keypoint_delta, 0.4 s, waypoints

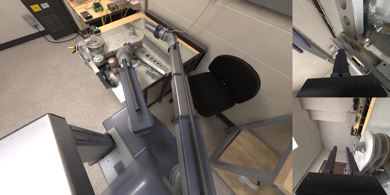R 4 417 834, -77 -10 63, -8 99 7, 28. L -106 526 750, 21 35 91, -56 81 -19, 0. Camera 1403, 0 89 45, 100 0 0

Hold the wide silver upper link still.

R500510500500500499500500499 L500510500498504499503497500
